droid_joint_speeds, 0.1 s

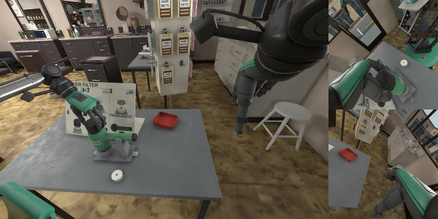R joints 122 35 -84 120 -100 94 -96, 425 -24 356, 0 0 -100, 100 0 0, 96, tips 15 -12 123, 21 106 124, 4 106 125, -13 107 122, -28 104 102. L joints 129 90 -122 85 127 -90 -90, 396 467 193, 0 0 -100, -9 100 0, 65, tips 15 -6 125, 24 -87 125, 6 -87 126, -10 -40 66, -21 -39 59. Torso joints 235. Base. Camera 144 34 541, 74 33 -59, 37 -93 -5

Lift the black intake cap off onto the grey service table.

[0.00, 0.00, 0.00, 0.01, 0.00, 0.00, 0.01, 0.00, 0.000, 0.000, 0.000, 0.000, 0.000, 0.000, 0.000, 0.000, 0.000, 0.000, 0.000, 0.000, 0.000, 0.000, 0.000, -0.35, -0.69, 0.06, -0.48, -0.02, -0.85, -1.67, 0.31, 0.000, 0.000, 0.000, 0.000, 0.000, 0.000, 0.000, 0.000, 0.000, 0.000, 0.000, 0.000, 0.000, 0.000, 0.000, 0.000, 0.000, 0.000, 0.00]
